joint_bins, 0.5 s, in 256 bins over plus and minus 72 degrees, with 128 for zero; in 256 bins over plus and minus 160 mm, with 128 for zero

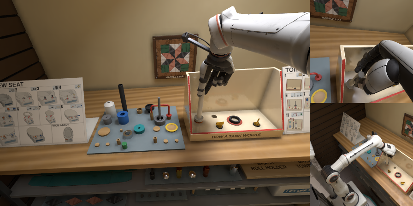R joints -3 -11 105 -31 65 29, 570 18 201, 3 23 -97, 81 -57 -11, 15, tips 22 49 177, 34 83 178, 9 87 178, -14 58 93, -30 55 84. Torso joints 357. Base. Camera -14 215 531, 84 1 -54, -2 -100 -5

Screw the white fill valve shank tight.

109 139 117 81 170 196 0 129 134 125 127 125 127 127 125 126 127 128 123 129 129 124 128 128 128 128
